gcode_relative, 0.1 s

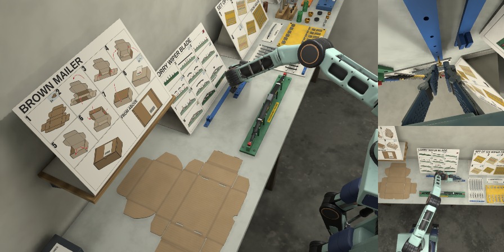R 659 -409 897, 7 -86 -50, 100 8 0, 15. Base. Camera 257 858 1926, 35 -58 -73, -89 -45 -7

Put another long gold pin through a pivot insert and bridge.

G91 G1 X0.2 Y-0.3 Z-0.7
